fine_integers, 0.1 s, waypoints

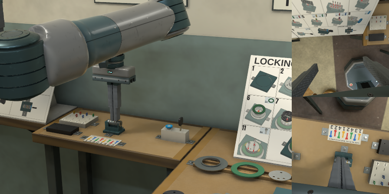R 689 -145 56, -2 0 -100, 9 100 0, 1. L 613 271 306, 0 0 -100, 0 -100 0, 128. Camera -635 -754 590, 89 34 -31, 35 -94 -2
68866,-14533,5610,-1376,-31174,17,81,61312,27144,30599,31409,23,-33,12800

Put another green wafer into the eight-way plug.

68856,-14550,5609,-1366,-31088,13,1281,61292,27161,30618,31392,29,-26,12800
